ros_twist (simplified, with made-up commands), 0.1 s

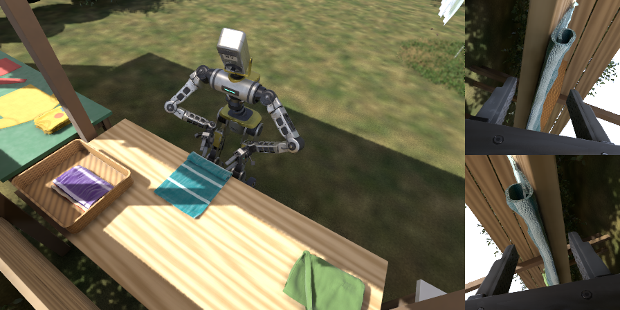R 349 -43 815, 93 32 -20, -21 1 -98, 64. L 355 150 815, 92 -33 -20, 21 -1 98, 64. Base. Camera 1137 570 1936, -59 -30 -75, -51 86 6

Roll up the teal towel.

right_twist: {linear: {x: 0.068, y: -0.007, z: 0.010}, angular: {x: 0.00, y: 0.00, z: 0.00}}
right_gripper: {position: 0.064}
left_twist: {linear: {x: 0.067, y: -0.007, z: 0.009}, angular: {x: 0.00, y: 0.00, z: 0.00}}
left_gripper: {position: 0.064}
cmd_vel: {linear: {x: 0.000, y: 0.000}, angular: {z: 0.00}}
